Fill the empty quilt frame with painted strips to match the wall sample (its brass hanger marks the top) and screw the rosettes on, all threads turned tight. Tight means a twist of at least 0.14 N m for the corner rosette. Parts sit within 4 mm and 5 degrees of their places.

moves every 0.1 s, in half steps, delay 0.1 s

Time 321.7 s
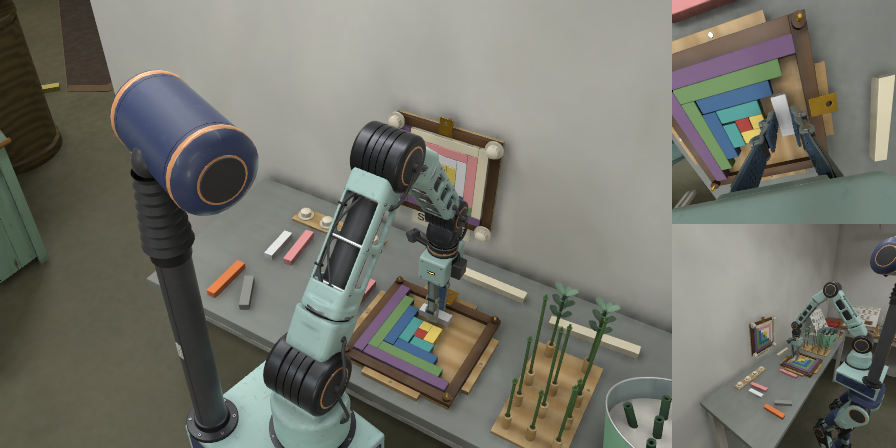C540 R548793516499600500554501584023e517655468

R500502500500500500508
hold
hold
R500498500498500500500
R502494500487500507500
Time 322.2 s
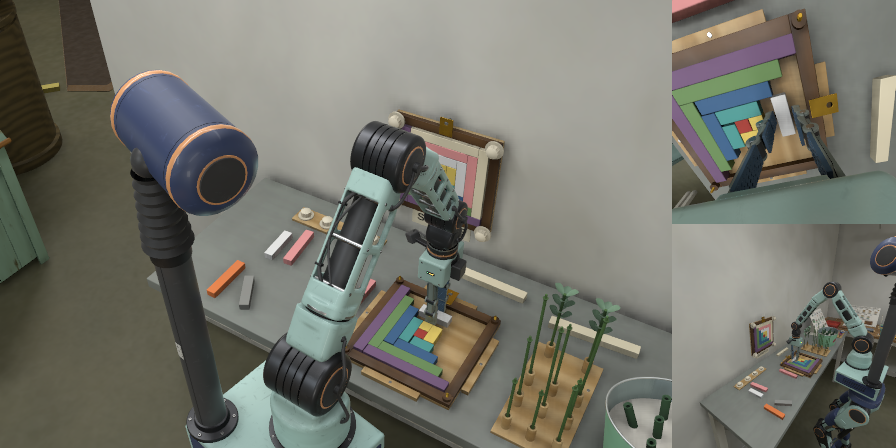C540 R548793516499600500554501584031e517655469

R502488502479500514500
R502490500479500514500
R497496494485500511500
R490500483491500505500
R484500476
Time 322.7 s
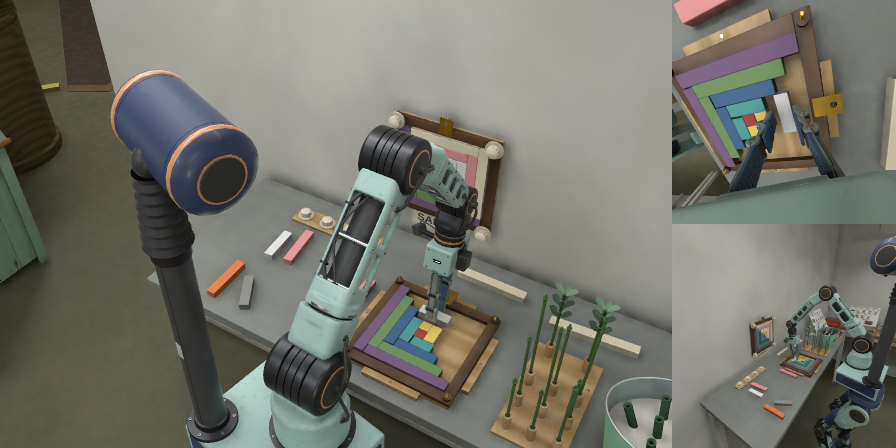C540 R547791514489598484553519582031e520660473

R484498478
R489498487
R496500498
R501498506
R503486506
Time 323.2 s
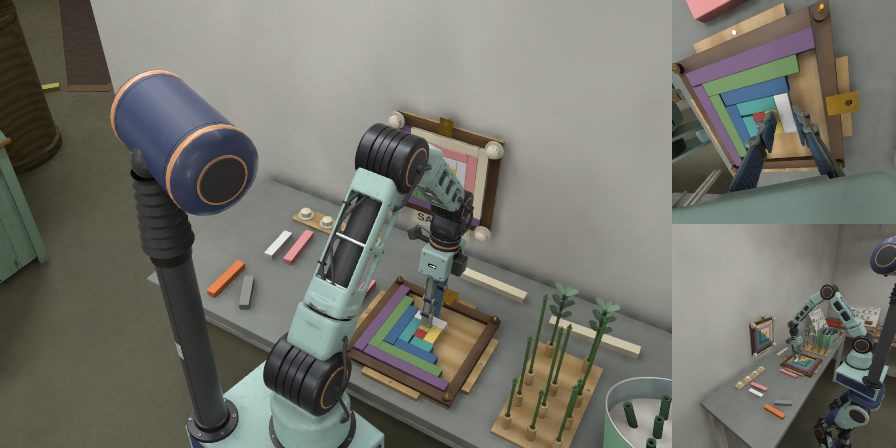C540 R545791512489598484553519582031e519658472

R504476502
R502482500
hold
hold
R494482503500500500504
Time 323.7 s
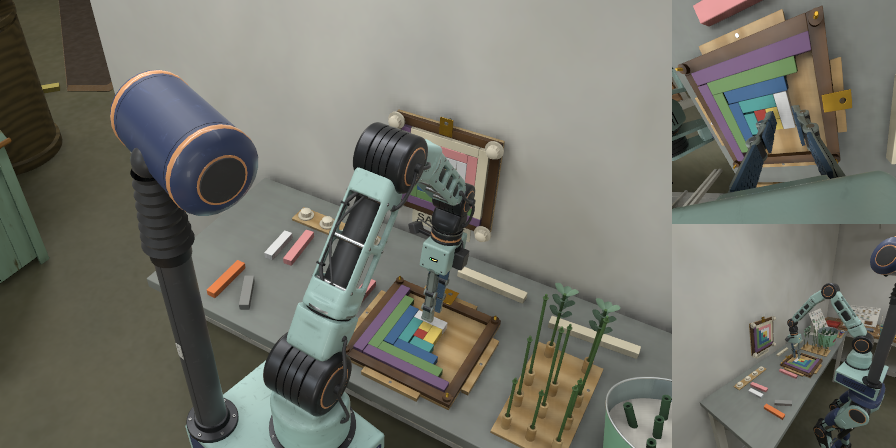C540 R545787512489598484553519582031e518657470

R481466512500502500500
R448468537502514498500
R417480562504528496500
R400492572502538496500
R396498576504546496500e447502527
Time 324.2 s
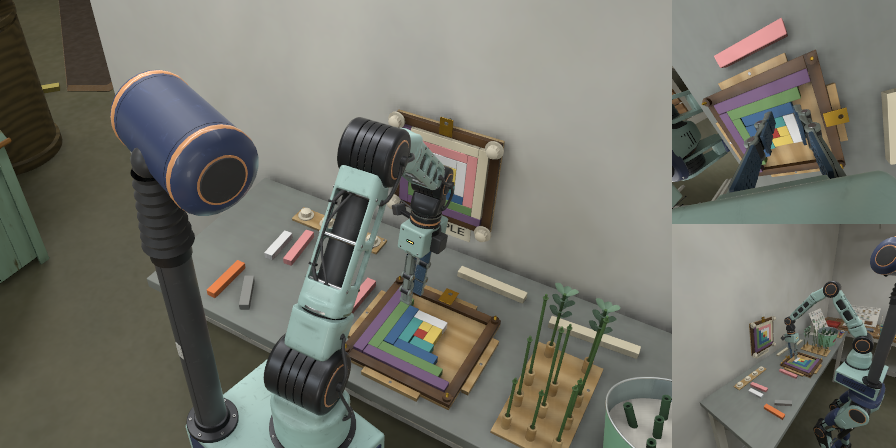C540 R529781524489599488568516571035e509654472

R396500576504550496500e443502526
R396500574505554494500
R396500576505558494500
R398500574505558494500
R398500576505560494500
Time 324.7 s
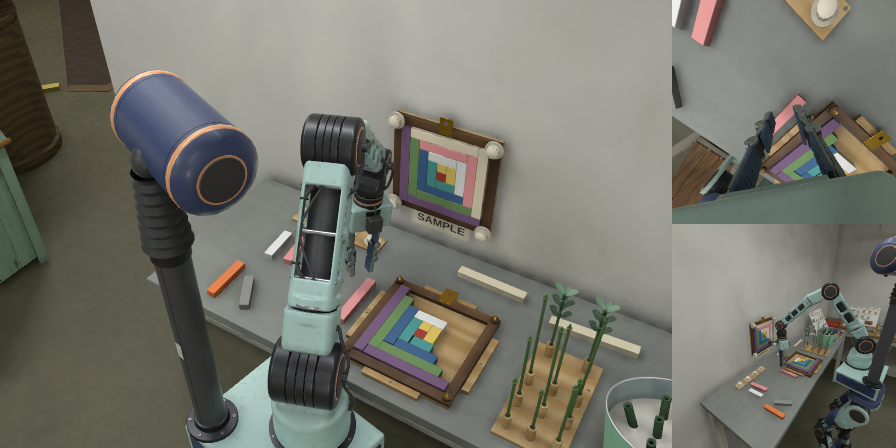C540 R501781545490599497595510529035e493656479

R396500576503560492500
R396500576501558492500
R396500576501556494500
R396500576501554494500e420548536
R398502574501550494500e422558536
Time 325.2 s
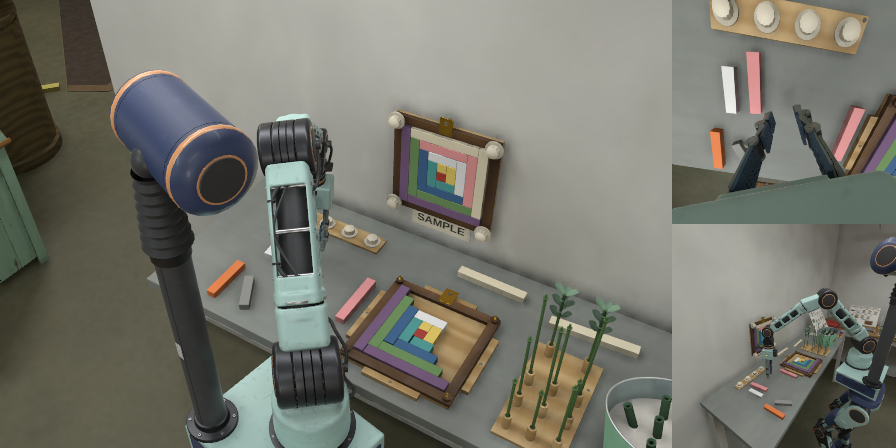C540 R472781566497600500597503475035e472666490

R405512569500542496500
R420522560500532496500
R450528539502520498500
R478528516502510500500
R496516504
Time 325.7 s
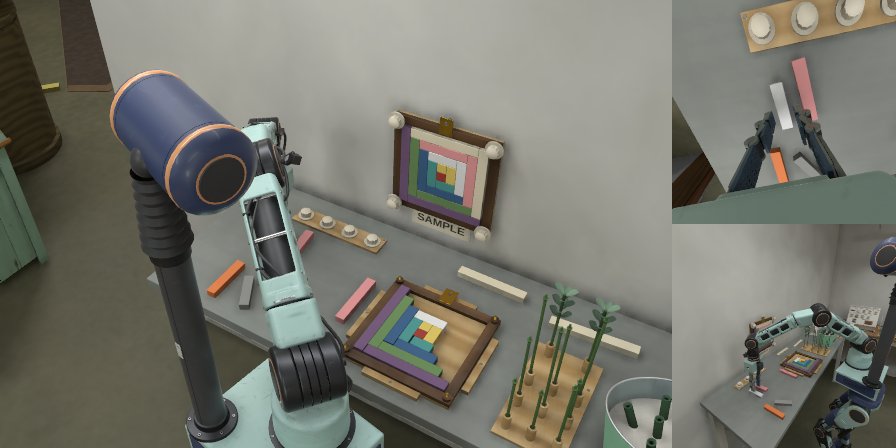C540 R455787579501600499587499451035e461682498

R500506502
hold
hold
hold
hold
hold
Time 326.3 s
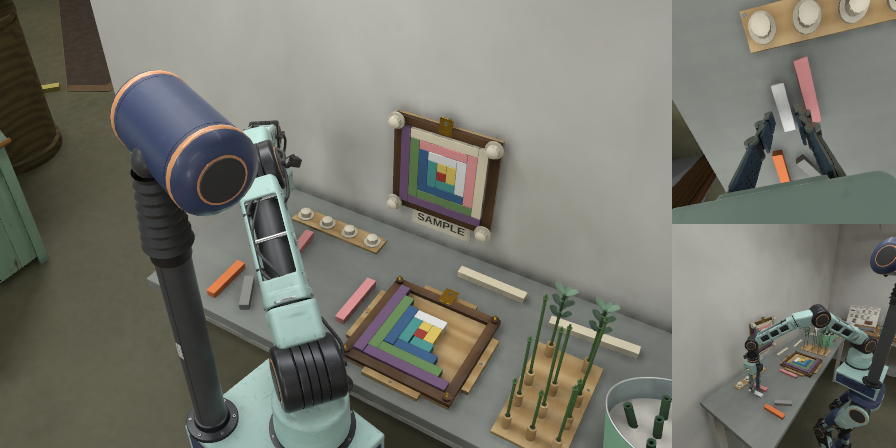C540 R455787579500600500587500451035e461682498

R502514500
R502528500
R502534500
R502530502
R502520500
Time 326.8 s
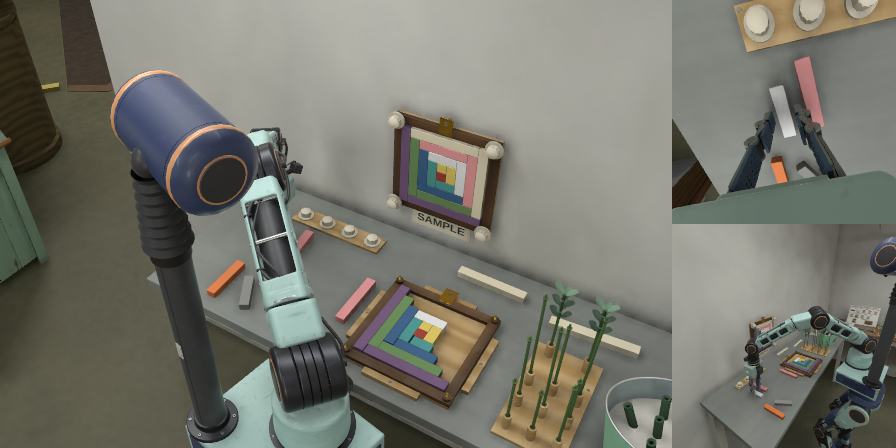C540 R455794579500600500587500451035e461685500

R500512500500500500479
hold
hold
R500500500
hold
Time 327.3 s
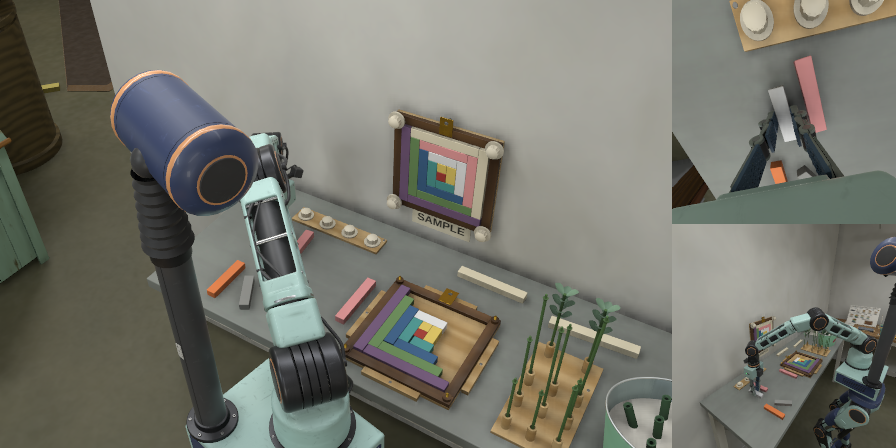C540 R455795579500600500587500451023e461686500

hold
R500496500
R500480500
R504456496
R522432480
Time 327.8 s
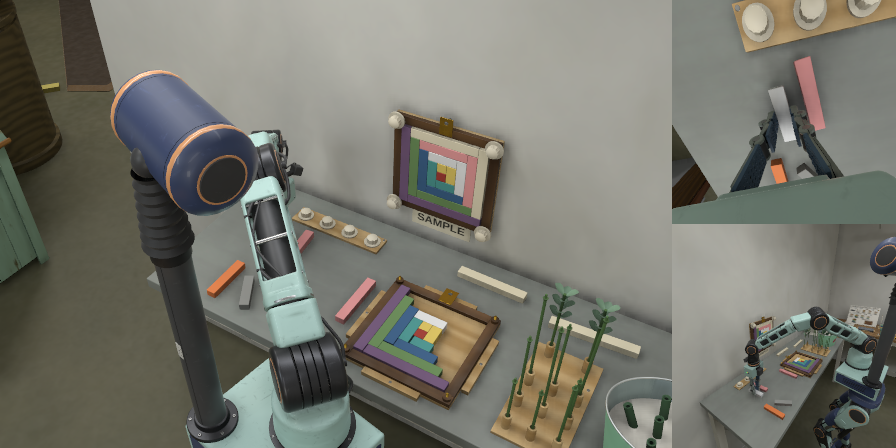C540 R455791579500600500587500451023e461683499

R544420462
R570442441
R590476427498502500500
R598494421
R597498419498502500500e534450457
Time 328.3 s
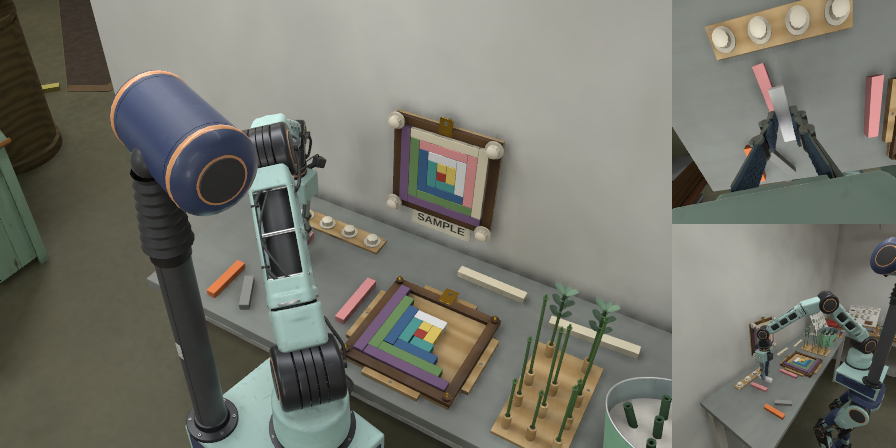C540 R475779563500600501587501450023e470663486

R595500417e534456459
R595500419498502500500e538460462
R599500419
R597500419498502500500
R597500419
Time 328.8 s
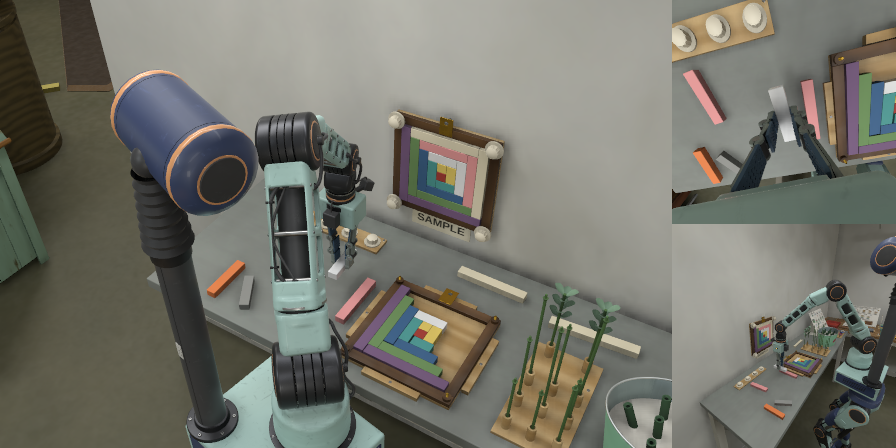C540 R501779540499600501586501449023e481652475

R597500419498502500500
R597500419
R597500419498502500500
R597500419
R597500419498502498500
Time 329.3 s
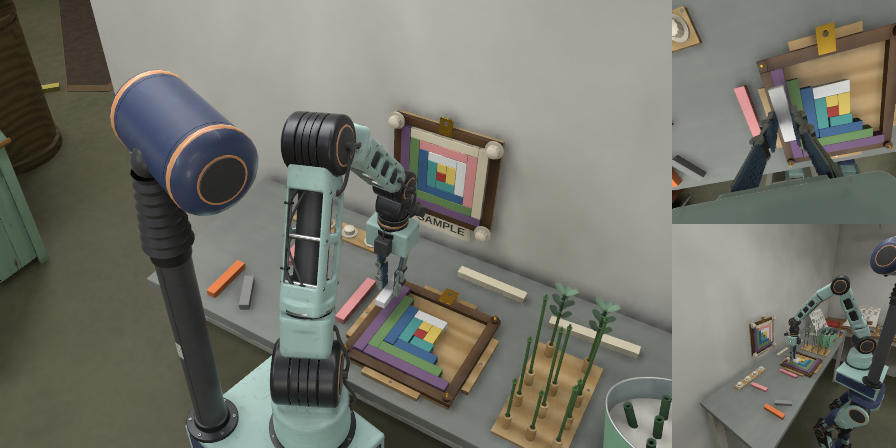C540 R528779518499600501585501447023e493647465

R596500421
R594502423498502500500
R588512426e537504494
R575524437500502500500
R546530460500502498500
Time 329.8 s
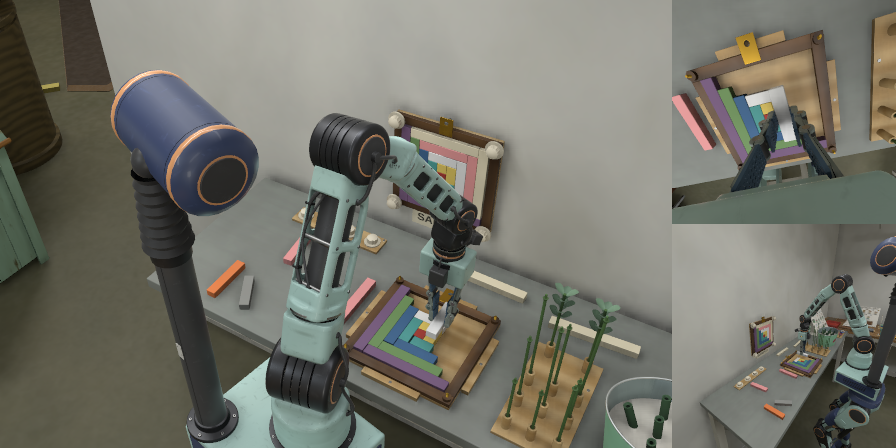C540 R553781497498600501584502446023e505647461

R520528484
R504518496
hold
R500502500
hold
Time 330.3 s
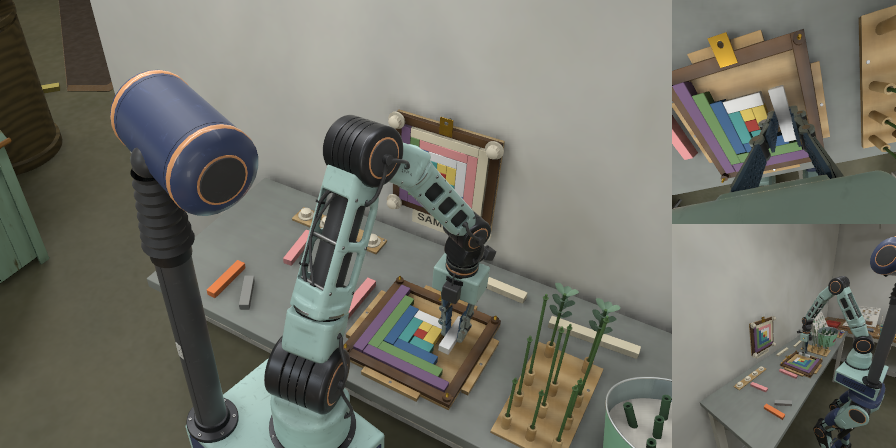C540 R555785495500600500584501446023e507649463

hold
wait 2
R500508500
R500518500
R500524500
R500524502
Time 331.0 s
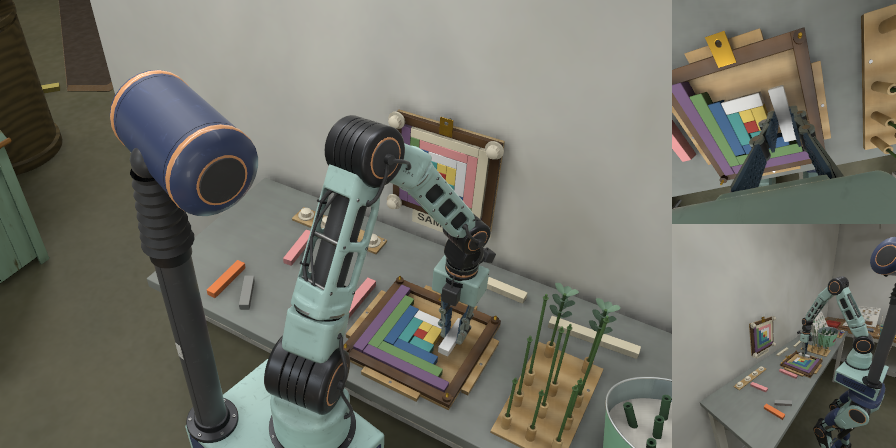C540 R555788495499600500584501446023e509650465

R498522500
R498518498
R498512498
R500506500500500500510
R500502500500500500508
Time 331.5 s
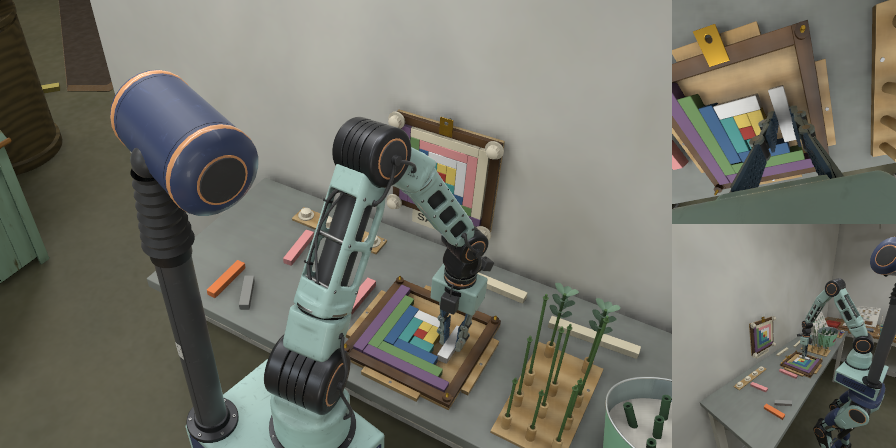C540 R555793495500600500584501446023e511652467

hold
hold
R500498500500500502500
R502494498507500513500
R502488498514500521500
